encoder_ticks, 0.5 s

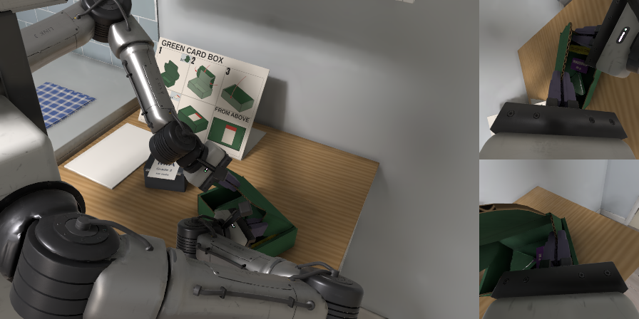R joints 63 35 -109 120 -18 -103 118, 485 -162 120, 93 -25 -26, -28 -95 -11, 2. L joints 104 9 -124 118 28 -51 34, 473 -76 209, 59 -46 -67, -70 13 -70, 2. Torso joints 437. Base. Camera -54 -564 838, 59 52 -62, 70 -71 7
2760,2450,807,3412,1845,876,3392,2,3236,2155,633,3385,2363,1464,2439,2,437,0,0,2048

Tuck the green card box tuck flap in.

2759,2450,806,3410,1845,876,3392,24,3236,2155,633,3385,2362,1462,2439,0,437,0,0,2048
